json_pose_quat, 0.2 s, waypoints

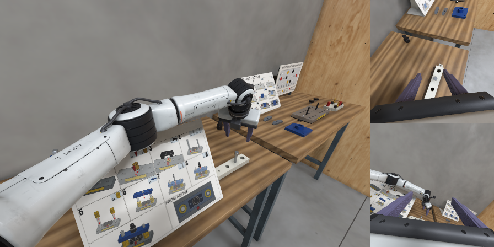R 371 -129 1395, 67 74 -7, 69 -59 42, 128. L 746 111 1044, 52 -1 -85, -1 -100 0, 72. Base. Head 28 28. Camera 151 42 1398, 78 41 -47, 47 -88 0
{"right": {"position": [0.371, -0.129, 1.395], "rotation": [0.135, -0.591, -0.433, -0.668], "gripper": 0.128}, "left": {"position": [0.746, 0.111, 1.044], "rotation": [0.002, 0.962, -0.004, 0.272], "gripper": 0.072}, "base": [0.000, 0.000, 0.000], "head": [0.487, 0.490]}

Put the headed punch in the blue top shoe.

{"left": {"position": [0.748, 0.104, 1.009], "rotation": [0.001, 0.962, -0.001, 0.274]}}
